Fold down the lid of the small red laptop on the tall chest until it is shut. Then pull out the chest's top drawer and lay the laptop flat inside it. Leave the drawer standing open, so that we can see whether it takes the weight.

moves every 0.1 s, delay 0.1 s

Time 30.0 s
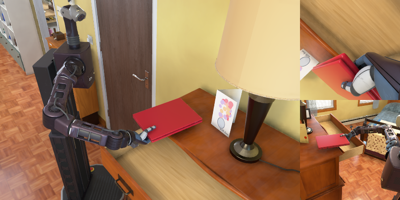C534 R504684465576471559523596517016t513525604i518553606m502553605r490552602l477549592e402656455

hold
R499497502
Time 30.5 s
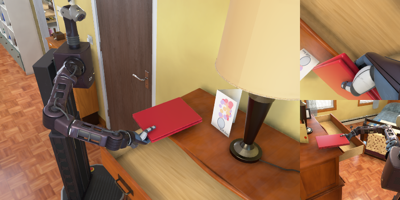C534 R504684465575469558524595519016t513525604i517554606m502553605r490552602l476549592e402656455

R498496501502502498500
R496494498502505499500
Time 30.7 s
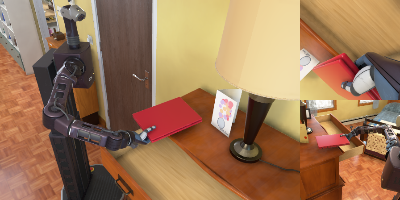C534 R504684465575469558524595519016t513525604i517554606m502553605r490552602l476549592e402656455

R492492492502510499500
R488489487501515500500
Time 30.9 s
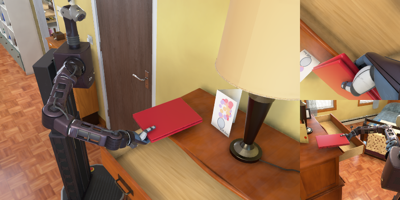C534 R504684464577470556524595518016t513525604i517553606m503554605r490552602l477549592e401655455

R486488484500519500500
R485487483500520501500
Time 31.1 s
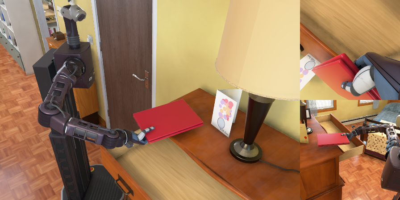C534 R502683461582471549525596515016t513525604i517553606m503554605r490552602l477549592e397652455

R486488483501520501500
R488488483501520501500e481482503
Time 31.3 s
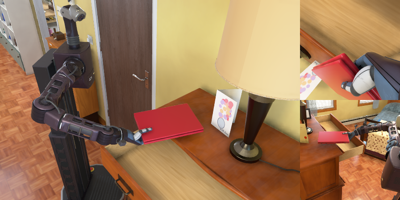C534 R499681457589473537525596510016t513525604i517553606m503554605r490552602l477549592e392647455

R490490483501520501500e486485503
R491490484501520501500e491485503
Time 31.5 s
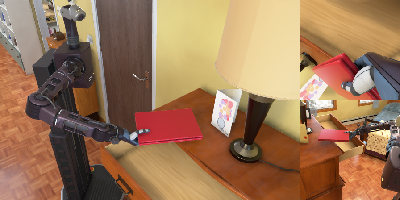C534 R497680453594475525524597506016t513525604i517553606m503554605r490552602l477549592e389642456

R491491484501520502500e496483503
R492491484501520502500e499479505
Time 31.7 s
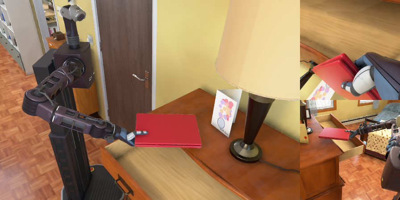C534 R495679450596477515523597504016t513525604i517553606m503554605r490552602l477549592e387638457

R493492484502520502500e504479504
R494490483502522501500e508476505
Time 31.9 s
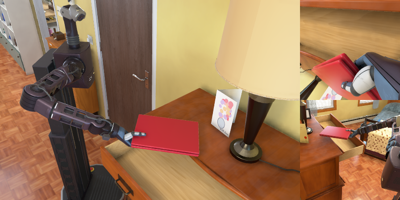C534 R493679446598482500518598500016t513525604i517554606m503553605r490552602l477549592e386634457

R495487482501524500500e510477505
R495493485502521501500t501534483r500493497l502497499e511487503
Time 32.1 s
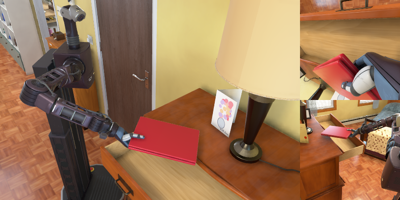C534 R492678442598485486515599498016t513525604i517554606m503554605r490552602l477549592e389627459

R495497485502520502500e512491502
R496498484502520502500e516492502
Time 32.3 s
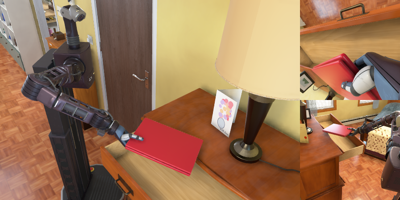C534 R491677438595488472512599497016t513525604i517554606m503554605r490552602l477549592e391623460

R500502485502520503500e522494502
R505506485503519504500e528499501
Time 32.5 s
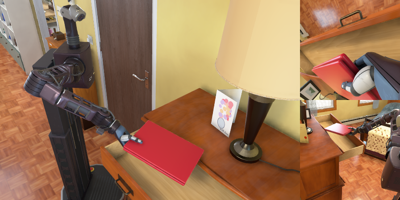C534 R490678434591492459508600497016t512525604i517554606m503554605r489552602l477549592e395620461

R513515486505518505500e537505500
R521525488507515506500e548509502
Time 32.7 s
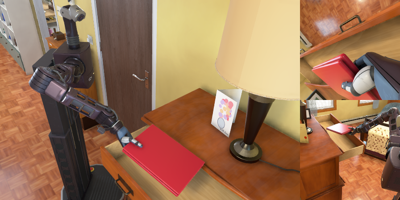C534 R490680430585497447503600498016t512525604i517554606m503554605r489552602l477549592e401618462

R524532491509511507500e553510506
R522535495510507507500e550511509
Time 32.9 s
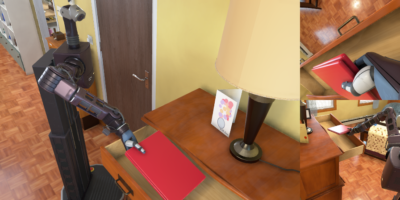C534 R492683428580502440498600501016t512525604i517554606m503554605r489552602l477549592e411618462

R515533499509503506500e542513509
R506530503507500505500e531513507
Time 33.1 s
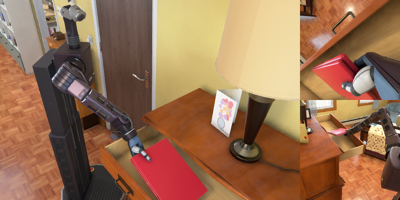C534 R497691425575512435492599509016t512525604i517554606m503554605r489552602l477549592e422619465

R498525505505499504500e522511505
R494522507504500504500m501486495l500498499e516511503
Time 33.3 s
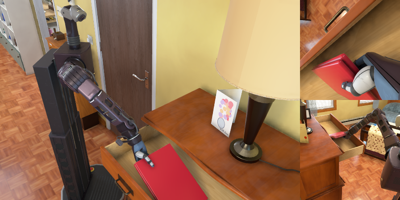C534 R501701425572522435485597517016t512525604i517554606m503553605r489552602l477549592e430620468

R493523508502500505500e516511504
R494525508502500506500e519511506
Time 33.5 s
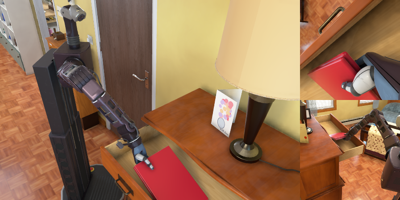C534 R500705426571526435482596519015t512525604i517552605m503553605r489552602l477550592e433621469

R495524507503500507500e520510508
R496522506504500507500t501533485i500477490m500487494l501495499e518511507
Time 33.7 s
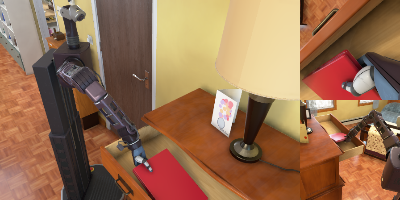C534 R499709427571529435479596520015t512525604i517553606m504553606r489552602l476551592e436623470

R497515505e513509505
R497508504503500502500e509504504
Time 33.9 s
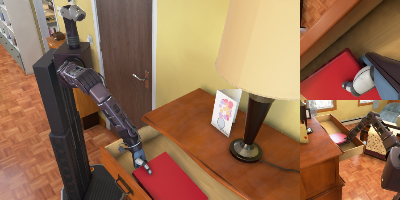C534 R498715428569534436474594522015t511526603i516553606m504553606r489553602l476553592e439625471

Re505500503
Re505499503
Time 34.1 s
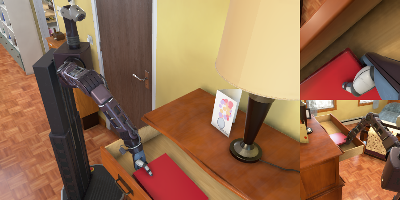C534 R498717428568535436473594522015t511525604i514552606m503552606r489553602l476553592e440627471

R496502504502499502500e506498505
Re507498505
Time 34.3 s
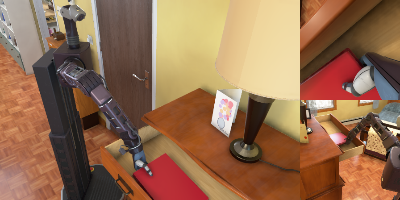C534 R498717428568535436473594522015t510525604i514552605m503552606r489552602l475553592e440627470

Re507498505
Re506497505
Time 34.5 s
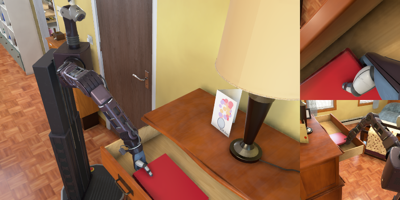C534 R498717428568535436473594522015t510525604i514552605m503552606r489552602l475553592e440627471

R496501505e507498505
R499500502500500501500t502526489i502481492m501491495r501495498l502496499e501500501
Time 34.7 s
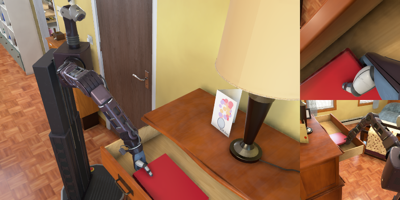C534 R498717428568535436473594522015t510525604i514552605m503552606r489552602l475553592e440627471

R497504503503500503500t500509498i501494499m500497499r500498499l501498500e513499509
R497506503505500505500t500499500i500501500m500501500r500501500l500501500e522497517
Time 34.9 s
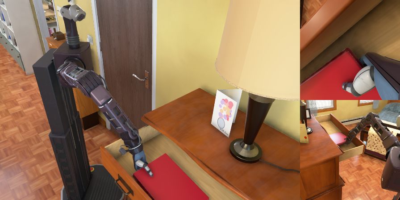C534 R499717428568534435473594521015t510524604i513552605m503552606r489552602l476553592e439627470

R497502505506500506500t500497500i501503500m500503500r500503500l500503500e518494516
R497500508506499507500t500497500i499506500m500506500r500505500l501502500e500498501
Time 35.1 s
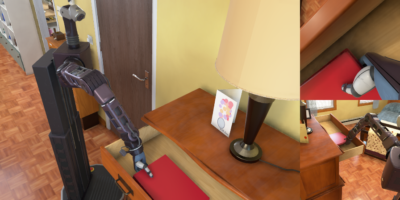C534 R498718427567539437470592524019t510521604i514553606m503553606r489553602l476554592e443627473

R494499510508500508500t501486499i501517499m500514499r500512500l500515500
R492498509510500509500t502474499i502528498m500519500r500524500l501524498
